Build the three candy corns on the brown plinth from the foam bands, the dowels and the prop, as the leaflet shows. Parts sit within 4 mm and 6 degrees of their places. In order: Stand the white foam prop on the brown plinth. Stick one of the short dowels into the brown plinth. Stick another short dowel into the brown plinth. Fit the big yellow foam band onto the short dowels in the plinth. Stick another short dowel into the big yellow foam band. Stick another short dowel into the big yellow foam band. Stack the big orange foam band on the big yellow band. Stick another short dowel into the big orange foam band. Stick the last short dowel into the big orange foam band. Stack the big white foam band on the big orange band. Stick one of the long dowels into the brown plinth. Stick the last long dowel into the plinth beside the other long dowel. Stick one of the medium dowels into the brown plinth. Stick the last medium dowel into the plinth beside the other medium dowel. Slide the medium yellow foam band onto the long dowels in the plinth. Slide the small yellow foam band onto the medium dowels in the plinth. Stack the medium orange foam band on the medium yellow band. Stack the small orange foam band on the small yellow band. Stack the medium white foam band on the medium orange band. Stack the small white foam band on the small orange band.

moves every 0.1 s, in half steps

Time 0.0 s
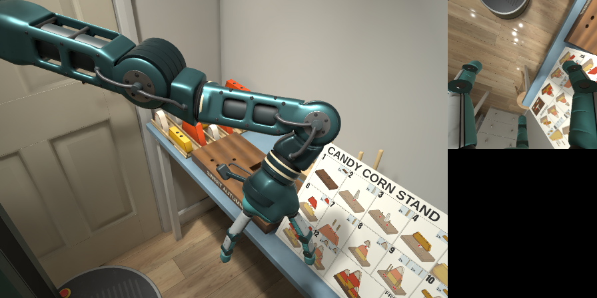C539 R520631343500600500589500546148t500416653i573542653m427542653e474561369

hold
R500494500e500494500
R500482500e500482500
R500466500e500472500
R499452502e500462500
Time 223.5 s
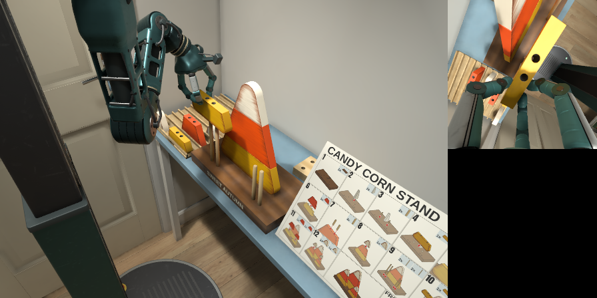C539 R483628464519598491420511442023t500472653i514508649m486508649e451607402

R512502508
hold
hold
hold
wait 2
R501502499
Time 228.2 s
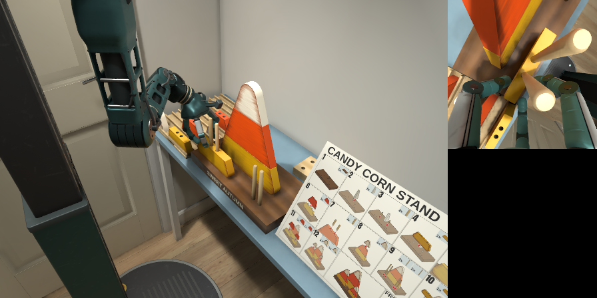C539 R484668465525595483421510439045t500468652i527515652m474515652e451607399

R500478500
hold
hold
hold
R493484507506512503500m499501500
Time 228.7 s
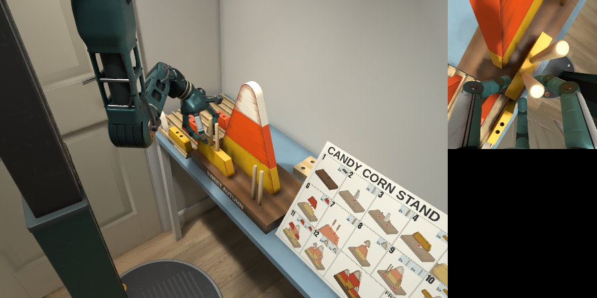C539 R484664465525595483421510439045t500469652i527516652m473515652e451607399

R487470518512526508500t500498500i501501500m498501500
R475466534517540511500
R464474545522552515500t500498500i502501500m498501500
R456492554525556515500
R452514559525558515500t500498500i502501500m498501500
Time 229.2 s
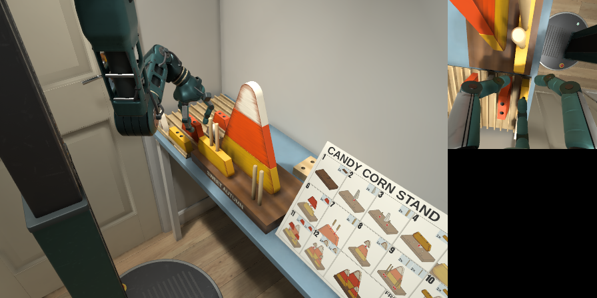C539 R476657475510599494403508476050t500467652i529517653m471517652e451607409

R451540556523558516500t500499500
R457556550523558516500
R465562538525556515500
R477560525523552513500
R488548513517540511500
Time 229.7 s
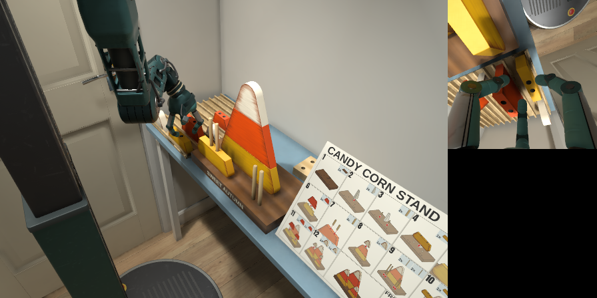C539 R465672487498599513404495529053t500466652i530517653m470517652e450605419

R493532507512528508500
R497516503506514505500
R500506500501504501500
hold
hold
R500498500
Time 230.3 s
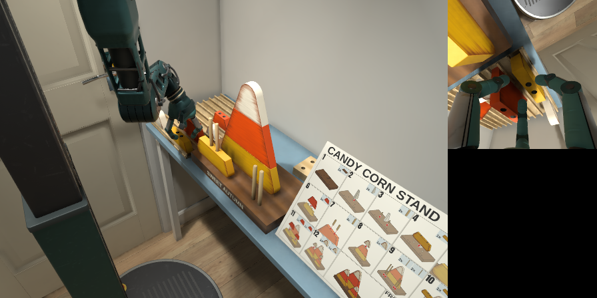C539 R464676489497598519409489541053t500466652i530517653m470517652e451605420

hold
hold
hold
R501520501
R501538501
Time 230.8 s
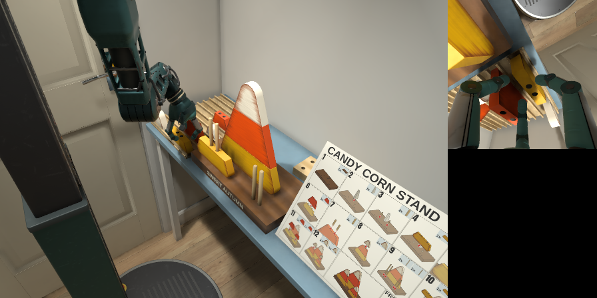C539 R464679489497598519409489540053t500466652i530517653m470517652e451605420

R500538503
R499528501t500502500i498499500m502499500
R499516499i496498499m503498499
R497506497t500507498i491495497m509495497
Rt500501500i498499500m501499500
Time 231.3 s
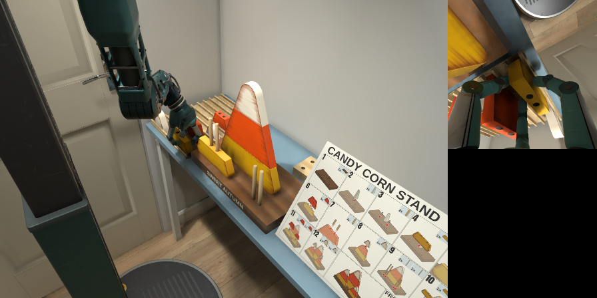C539 R464684489497598519409489540041t500470651i524514651m475514651e451605423

Rt500505499i494496499m506497499
Rt500500502i501500502m499501502
Rt500506501i496498501m504498501
Rt500507501i501501501m505497501
Rt500505498i493496498m506496498
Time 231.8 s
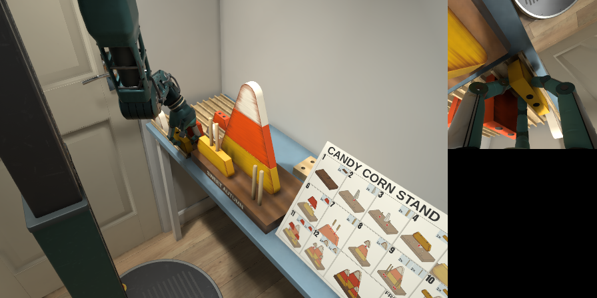C539 R464684489497598519409489540035t500475653i524514653m478512652e451605422

Rt500507496i487493494m511494495
Rt500510495i482490492m513492493
R500496500t500509496
R500486500
R500476500
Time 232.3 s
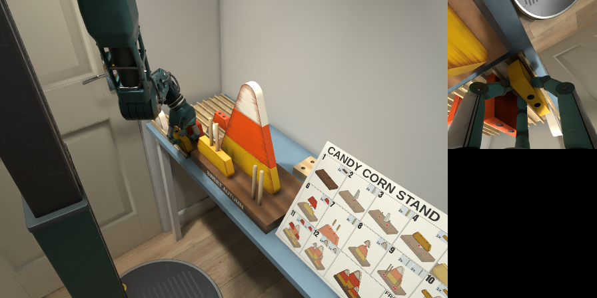C539 R464683489497598519409489540028t500479650i522513652m483510650e451605422

R500472500
R500476500
R500486500499500501500
hold
hold
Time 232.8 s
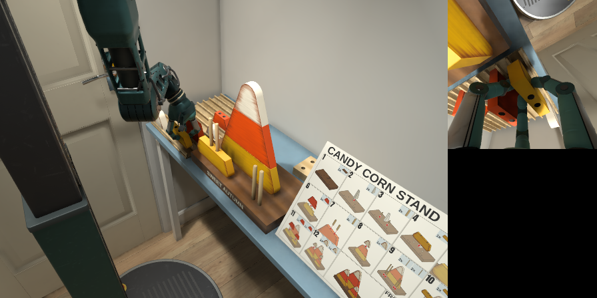C539 R464678489496598518409489540028t500479650i522513652m483510650e451605421

hold
R497480489499500501500
R497460473497502506500
R502450450499504510500
R508446429498504511500
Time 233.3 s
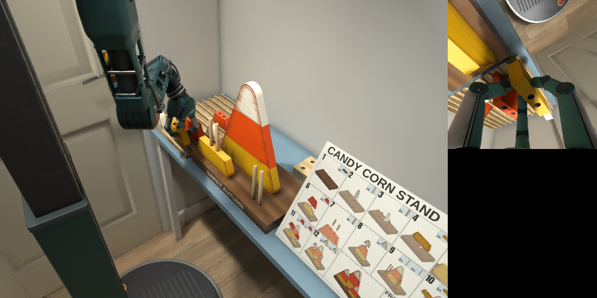C539 R464670481492598517411485542028t500479650i522513652m483510650e451606414

R518446419498502511500
R526448415498500511500
R536450416498500509500
R543454417499500507500
R548456422499498504500
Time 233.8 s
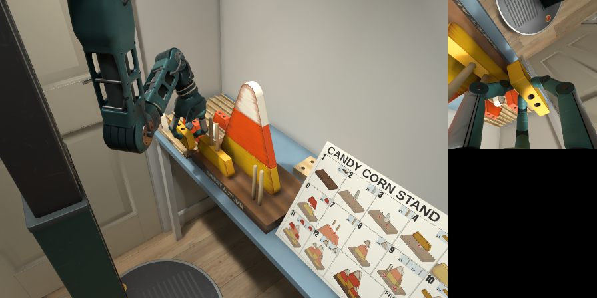C539 R473656458483597516412477543028t500479650i522513652m483510650e450607395

R552456423499496504500
R558458425
R562460427499498501500
R565460432500496500500
R569462433
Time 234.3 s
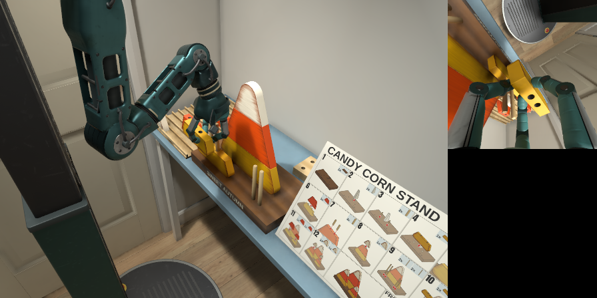C539 R489644438480597516412475540028t500479650i522513652m483510650e442606390

R574464437499496499500
R578464441497496497500
R583464446498498496500
R584468450498498496500
R589472454497498494500
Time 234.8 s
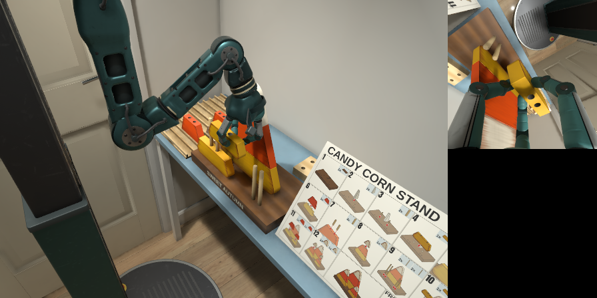C539 R511635422482597515410477538028t500479650i522513652m483510650e450607400

R592478459497500494500
R591492469497502494500
R583506481497502492500
R555520491
R527528497498502496500
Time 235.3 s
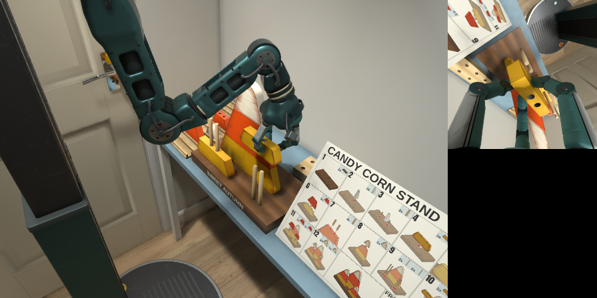C539 R530635416486598514410482539028t500479650i522513652m483510650e465606404

R507520501
hold
R499502501
hold
hold
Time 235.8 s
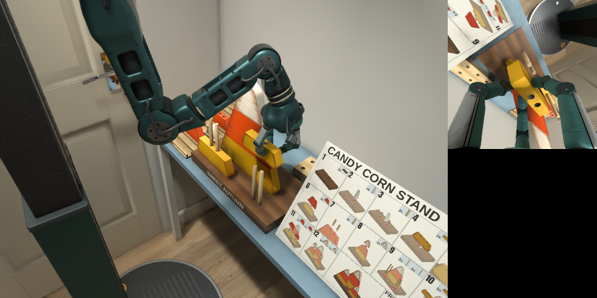C539 R531637416487598513410483539028t500479650i522513652m483510650e464606403

hold
hold
R494510486500502500500
R490520472499506501500
R490522469499506501500
